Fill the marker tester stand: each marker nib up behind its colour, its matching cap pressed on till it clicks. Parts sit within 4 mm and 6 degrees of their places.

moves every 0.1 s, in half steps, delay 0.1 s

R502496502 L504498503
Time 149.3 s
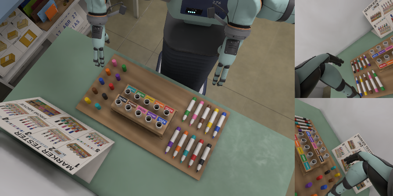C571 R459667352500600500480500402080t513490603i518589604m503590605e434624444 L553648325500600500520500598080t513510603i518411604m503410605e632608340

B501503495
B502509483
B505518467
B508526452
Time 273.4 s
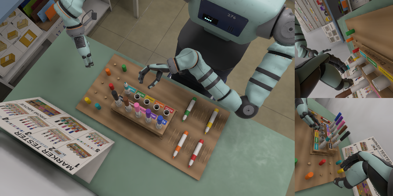C571 R440686357500600500522500402030t513518605i518561606m504561605e452654449 L498700335446541426582508444026t513480604i518441605m504441606e595698308

L557500470533502481500
L557502468535502481500e556468462
L555504468535502481500e560462462
L553506468533502481500
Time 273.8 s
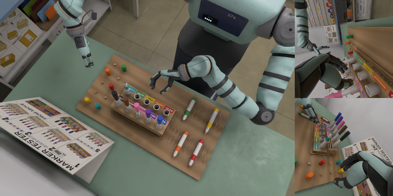C571 R440686357500600500522500402030t513518605i518561606m504561605e452654449 L510702329452565441582511444026t513480604i518441605m504441606e607694301

L554508466533502481500
L554510466535502483500
L553510468535502483500
L553514468533502481500
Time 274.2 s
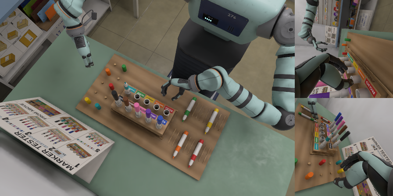C571 R440686357500600500522500402030t513518605i518561606m504561605e452654449 L522705323461583461583514445026t513480604i518441605m504441606e621686295

L551516467533502481500
L549520467535502481500
L547524467535502481500
L543528472533502483500
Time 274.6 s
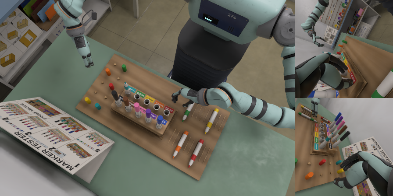C571 R440686357500600500522500402030t513518605i518561606m504561605e452654449 L533709317473595484584515448026t513480604i518441605m504441606e634679293

L538528477531502484500
L527522484522502489500
L516516490513500492500
L509508497507500495500
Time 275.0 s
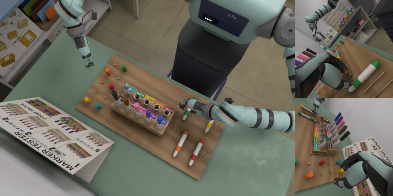C571 R440686357500600500522500402030t513518605i518561606m504561605e452654449 L541716312483598506585518450026t513480604i518441605m504441606e640678294

hold
hold
L502496500
hold
L502502500
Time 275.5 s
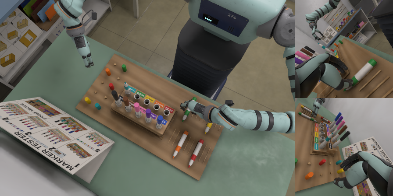C571 R440686357500600500522500402030t513518605i518561606m504561605e452654449 L542717312485599509585517450026t513480604i518441605m504441606e640678294

L502514500
L502524502
L502530502
L504528501
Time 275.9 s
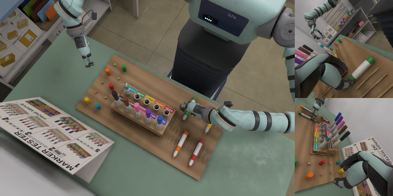C571 R440686357500600500522500402030t513518605i518561606m504561605e452654449 L542721312485598509585517450026t513480604i518441605m504441606e640680294

L504520501
L502512500
hold
hold
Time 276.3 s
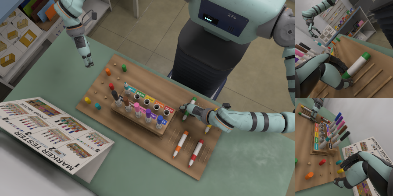C571 R440686357500600500522500402030t513518605i518561606m504561605e452654449 L542725312485599509585517450025t513478604i518441605m504441606e640683296

Lt500502501
Lt500503501
Lt500497501i500505500m500505500
Lt500496500
Lt500495500i500505500m500506500
L502500502t500494500i500506500m499506500
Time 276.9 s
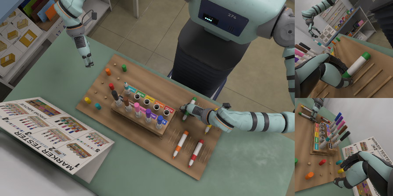C571 R440686357500600500522500402030t513518605i518561606m504561605e452654449 L542725311485599509585517450020t513477605i518445605m504445606e640683295

Li500501500m499501500
Lt500494499m500500499
Lt500496499i500504499m500503499
Lt500492497i499507498m500505498
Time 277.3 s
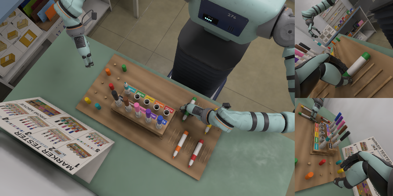C571 R440686357500600500522500402030t513518605i518561606m504561605e452654449 L542725312485599509585517450015t513473605i518446606m503445606e640683295

L500494502500498502500i499508498
L500486502498498502500
L497474504491498505500t501493498i500506498
L493460507482496510500i500505499
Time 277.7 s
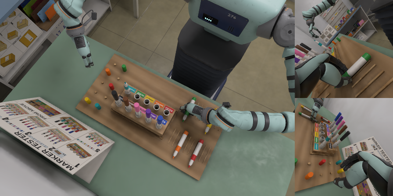C571 R440686357500600500522500402030t513518605i518561606m504561605e452654449 L541724312484599507585517451014t512474605i517448605m503447605e640683295

L486454510476494513500
L476454513472494514500
L470456514467494515500
L465460515467494515500
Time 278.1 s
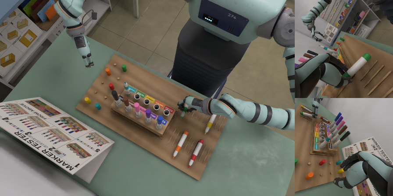C571 R440686357500600500522500402030t513518605i518561606m504561605e452654449 L537714313475596487586515451014t513474605i517448606m503448605e639679294

L465462517467494515500
L463464517467496515500m501502500e453522503
L461464516467496515500
L459466518467496515500
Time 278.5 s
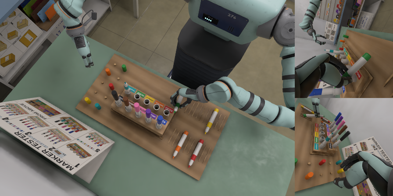C571 R440686357500600500522500402030t513518605i518561606m504561605e452654449 L528706315466586463586513451014t513474605i518448606m503447605e631682293

L459468518465496515500
L459470518465496515500
L457474518465498515500
L455476518465498515500
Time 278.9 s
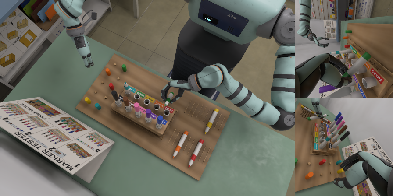C571 R440686357500600500522500402030t513518605i518561606m504561605e452654449 L518700318459570441586509451014t513474605i518448606m504447606e618686295

L455476518467500515500
L455478518467500515500
L455482520465500515500
L455484520465500515500
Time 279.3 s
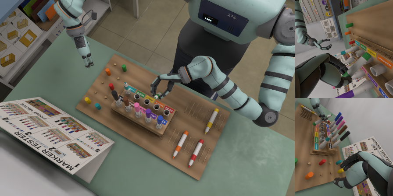C571 R440686357500600500522500402030t513518605i518561606m504561605e452654449 L507694321453548426586506449014t513474605i518448606m504447606e606690299

L453486517465502515500
L451490517465504515500
L453496517467504515500
L455500516469504516500e465498517
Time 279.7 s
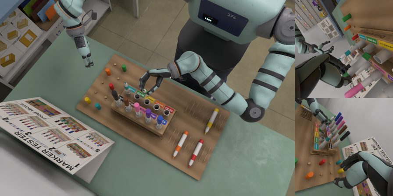C571 R440686357500600500522500402030t513518605i518561606m504561605e452654449 L495691325448521417585502447014t513474605i518448606m504447606e595691304

L461502514474504514500e470496514
L474504510482502510500e480498511
L489502506491502505500
L498500502496502501500
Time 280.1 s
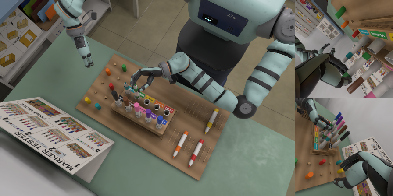C571 R440686357500600500522500402030t513518605i518561606m504561605e452654449 L487692327446503416584500446014t513474605i518448606m504447606e589691307

hold
hold
hold
hold
L504500503498500502500
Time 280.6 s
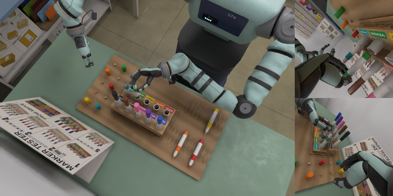C571 R440686357500600500522500402030t513518605i518561606m504561605e452654449 L487692328445502417583500445014t513474605i518448606m504447606e589691308

L505504505
L506512503
L504516501
L504510501
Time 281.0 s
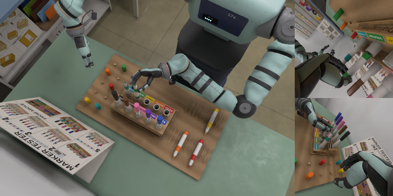C571 R440686357500600500522500402030t513518605i518561606m504561605e452654449 L487694328445501417583500445014t513474605i518448606m504447606e589692308

hold
hold
hold
L502512500
L502526500
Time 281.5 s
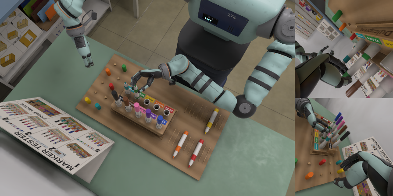C571 R440686357500600500522500402030t513518605i518561606m504561605e452654449 L487695328445501417583500445014t513474605i518448606m504447606e590693308

L504526501
L504522501
L502512500
L502502500
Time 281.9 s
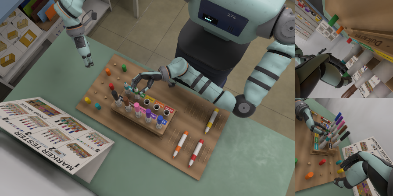C571 R440686357500600500522500402030t513518605i518561606m504561605e452654449 L487701328445501417583500445014t513474605i518448606m504447606e591696310

hold
hold
Lt500494499i500504499
L504498501t500498500i500501500m500501500
Lt500501500i500499500m500499500
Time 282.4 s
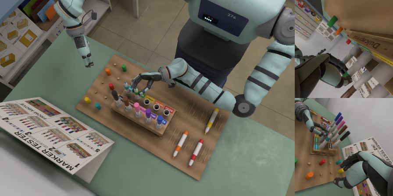C571 R440686357500600500522500402030t513518605i518561606m504561605e452654449 L487702328445500417583500445014t513474605i518448606m504447606e591696310

Lt500501500i500499500m500498500
L507494507t500502500i500498500m500498500
L514492514502500498500t500502500i500497500m500497500
L530488517509498495500t500505500i500494500m500495500e506504499
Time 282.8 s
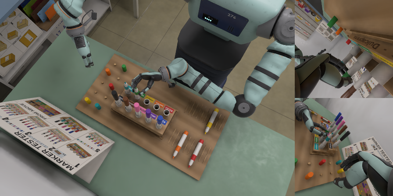C571 R440686357500600500522500402030t513518605i518561606m504561605e452654449 L488702329445501417583500445017t513476605i518446606m504445606e591697310

L546484517517494492500e516510498
L559484509526492490500i500497499m500498499e529518498
L568486494530492486500
L569492482533492485500
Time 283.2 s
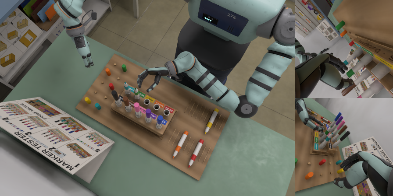C571 R440686357500600500522500402030t513518605i518561606m504561605e452654449 L497700332448514416585502448027t512480605i518441606m504441606e595699310

L569494474535492485500
L569496470536494487500e556502480
L570498468536494487500e560492475
L568500466536496487500
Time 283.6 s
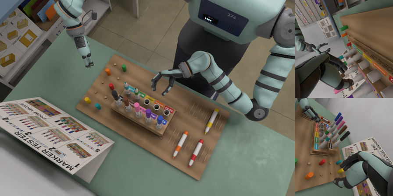C571 R440686357500600500522500402030t513518605i518561606m504561605e452654449 L512700327455541421588505452027t513481605i518441605m504441605e607702307

L568500464536498487500
L568502462537500485500
L568502462536500487500
L566506461536500487500
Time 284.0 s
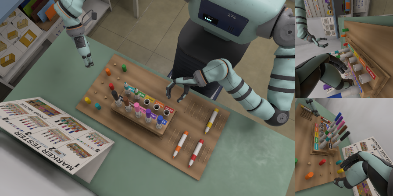C571 R440686357500600500522500402030t513518605i518561606m504561605e452654449 L526702319461566435589509455027t513481605i518441605m504441605e623697301

L566508461537502485500
L566508461537504485500
L565510459536506487500
L563512459536508487500i500501500
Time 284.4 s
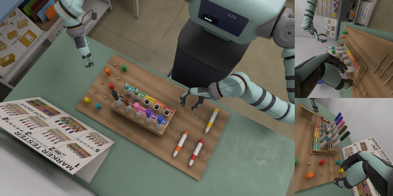C571 R440686357500600500522500402030t513518605i518561606m504561605e452654449 L541705312468584456589512456027t513481605i518441605m504441605e643686297

L562516461537508485500
L561518461537508485500e549466511
L557522460534510487500
L552526465532510487500
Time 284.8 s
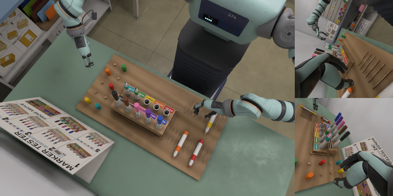C571 R440686357500600500522500402030t513518605i518561606m504561605e452654449 L555709304475595483588514454027t513481605i518441605m504441605e658675299

L545530470530510486500
L531526480524508489500
L520518489515506492500
L511508496
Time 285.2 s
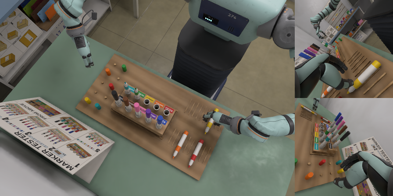C571 R440686357500600500522500402030t513518605i518561606m504561605e452654449 L564716299483598506586518451027t512481605i518442605m504441605e661675301

hold
hold
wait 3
L500498502
hold
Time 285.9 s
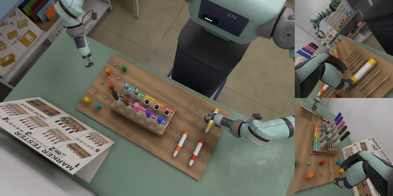C571 R440686357500600500522500402030t513518605i518561606m504561605e452654449 L565717298485599509585517451027t512481605i518442605m504441605e660675301

hold
hold
L502508500
L502518500
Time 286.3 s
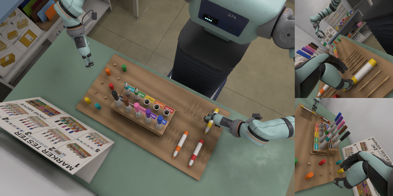C571 R440686357500600500522500402030t513518605i518561606m504561605e452654449 L565717298485599509585517451027t512481605i518442605m504441605e660675300

L502526502
L502530502
L502526500
L502516500
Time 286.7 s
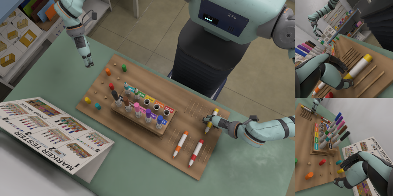C571 R440686357500600500522500402030t513518605i518561606m504561605e452654449 L565724298485599509585517451027t512481605i518442605m504441605e660679301

L502508502
hold
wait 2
Lt500495500i500504500m500504500
hold
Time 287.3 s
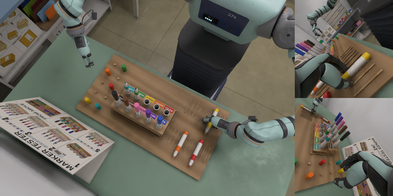C571 R440686357500600500522500402030t513518605i518561606m504561605e452654449 L565725298485599508585517451025t512479605i518442605m504441605e659680302

Li500504500m500504500
Lt500494499i500504500m500505500
Li500499500m499500500
Lt500494500i500499500m500499500
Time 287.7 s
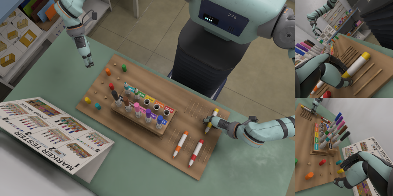C571 R440686357500600500522500402030t513518605i518561606m504561605e452654449 L565725298486599508585517451019t512477605i518445605m504445605e659680302

Lt500499500i500501500m500501500
Lt500497499i500504499m500503499
Lt501494498i500506499m500504499
Li500504499
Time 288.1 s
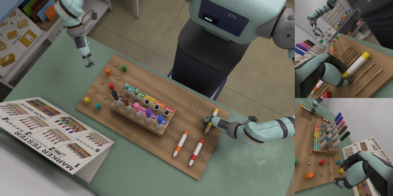C571 R440686357500600500522500402030t513518605i518561606m504561605e452654449 L565725298485599509585517451015t512474605i518446605m504445605e659680302

L502494502500500502500i500504499
L499486504498498502500
L495474505491494505500
L487460508483490508500
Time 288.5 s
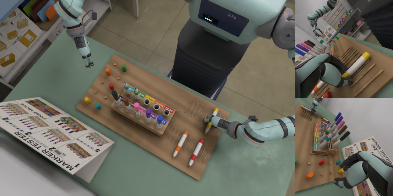C571 R440686357500600500522500402030t513518605i518561606m504561605e452654449 L565724298485599508586517451014t513473604i518447605m504446605e660679302

L478454513476488511500
L467454519472486512500
L461456520470486514500
L456460522468486513500
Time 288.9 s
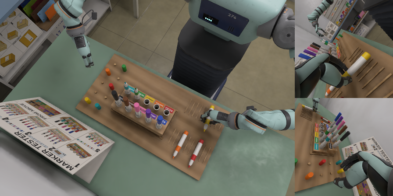C571 R440686357500600500522500402030t513518605i518561606m504561605e452654449 L560716300478597489589515456014t513473604i518447605m504446605e661675301

L452462523466488513500
L448464525466488513500
L446466524466490511500
L446468524464492511500
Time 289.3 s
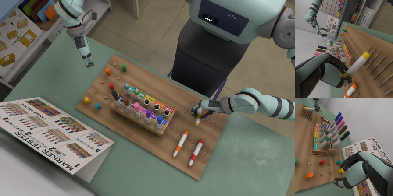C571 R440686357500600500522500402030t513518605i518561606m504561605e452654449 L548708304472589463591513461014t513473604i518447605m504447605e653679298

L446470526462494510500
L444470526462496510500
L444472526462496510500
L444474526464498511500
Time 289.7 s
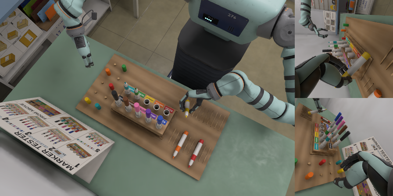C571 R440686357500600500522500402030t513518605i518561606m504561605e452654449 L535701308468573439592510463014t513473604i518447605m504447605e635688297

L442476526464502511500
L442480524462504510500
L444482524462506512500
L444484524464508513500
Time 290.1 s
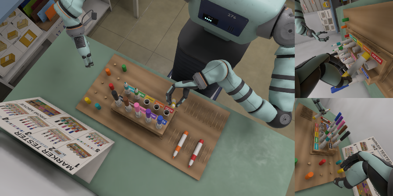C571 R440686357500600500522500402030t513518605i518561606m504561605e452654449 L522695313463550422592506460014t513473604i518447605m504447605e618694299

L444488524464508511500
L442492524464510513500
L444498522468512513500
L449502519470514512500
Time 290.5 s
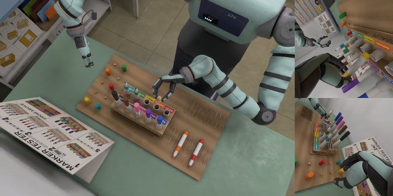C571 R440686357500600500522500402030t513518605i518561606m504561605e452654449 L508692318454524414589503454014t513473604i518447605m504447605e606695302

L457504516474514510500
L472504510481510507500
L487504506489506504500e490490497
L496500501e495490495
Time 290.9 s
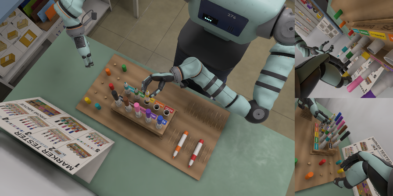C571 R440686357500600500522500402030t513518605i518561606m504561605e452654449 L498692321446504416584500446014t513473604i518447605m504447605e601694304

Le498496498
hold
L504498501
hold
hold
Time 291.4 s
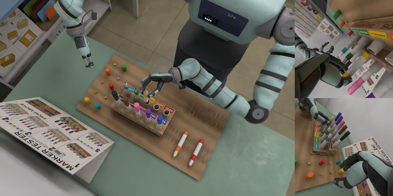C571 R440686357500600500522500402030t513518605i518561606m504561605e452654449 L497692322445502416584500445014t513473604i518447605m504447605e600693303

hold
L504496499
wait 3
L504502503496500499500
L505506505494500497500
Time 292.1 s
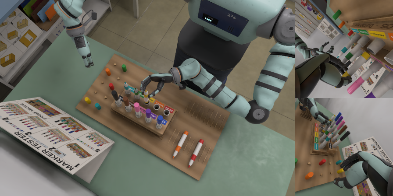C571 R440686357500600500522500402030t513518605i518561606m504561605e452654449 L497692321445502416584500445014t513473604i518447605m504447605e600693303

L506512503t499494498
L504514501
L504508501
hold
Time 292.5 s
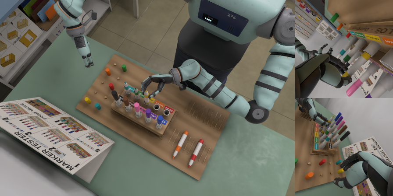C571 R440686357500600500522500402030t513518605i518561606m504561605e452654449 L498695322445500416584498445014t512473604i518447605m504446605e601694303

hold
L502498500
L502500500
L502512500
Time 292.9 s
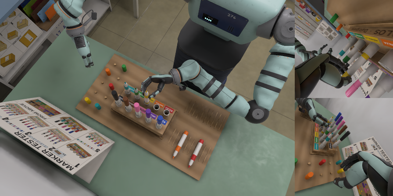C571 R440686357500600500522500402030t513518605i518561606m504561605e452654449 L498696322445500416584498445014t512473604i518447605m504446605e601695304

L504524501
L504526501
L502522500
L502512500
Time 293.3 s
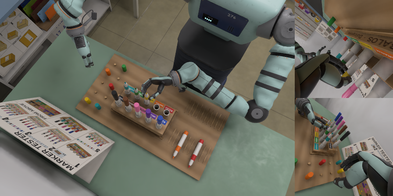C571 R440686357500600500522500402030t513518605i518561606m504561605e452654449 L498701322445500416584498445014t512473604i518447605m504446605e602697305

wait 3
L504498501t500497500i500502500m500501500
Lt499500500i500501500m500501500
Lt500501500i500499500m500499500
Lt500502500i500498500m500498500
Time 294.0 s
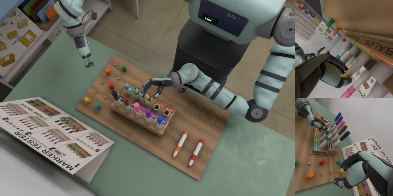C571 R440686357500600500522500402030t513518605i518561606m504561605e452654449 L498702322445500416584498445015t512474604i518446605m503446605e602698305

L507496507502500498500t500502500i500497500m500497500
L514492514t500503500i500497500m500497500
L524486516509496497500t500504500m500497500
L534484513517494492500i500498500e510504500
